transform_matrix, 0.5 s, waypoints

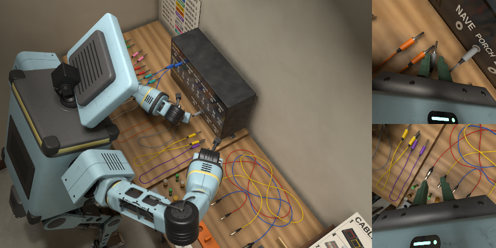R 474 -306 175, 26 27 -93, 70 -71 -1, 30. L 567 28 32, 43 37 -82, 64 -77 -1, 19. Base. Camera -11 -792 1519, 32 43 -84, 84 -53 5
right matrix: 0.662 0.704 0.258 0.474 0.649 -0.710 0.273 -0.306 0.375 -0.014 -0.927 0.175; gripper: 0.030
left matrix: 0.637 0.641 0.429 0.567 0.522 -0.768 0.371 0.028 0.567 -0.012 -0.823 0.032; gripper: 0.019
base: 0.000 0.000 0.000

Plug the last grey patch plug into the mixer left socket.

right matrix: 0.662 0.704 0.258 0.474 0.649 -0.710 0.273 -0.306 0.375 -0.013 -0.927 0.175
left matrix: 0.633 0.641 0.434 0.567 0.518 -0.768 0.377 0.028 0.575 -0.013 -0.818 0.010
